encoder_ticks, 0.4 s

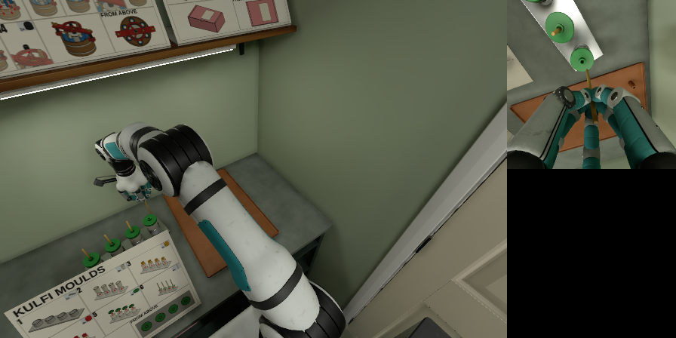R joints -14 47 72 -5 56 89, 722 142 219, 8 -5 -100, 29 -95 8, 1, tips 0 -8 147, 9 -2 147, 5 8 147, -5 7 148, -8 -3 147. Torso joints 781. Base. Camera 11 141 912, 59 -42 -69, -57 -82 0
1894,2588,2870,1993,2689,3058,1,0,-8,147,9,-2,147,5,8,147,-5,7,148,-8,-3,147,781,0,0,2048

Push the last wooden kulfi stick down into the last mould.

1881,2589,2871,1996,2689,3067,0,0,-4,145,4,-1,145,0,2,143,-1,1,144,-2,-1,143,781,0,0,2048
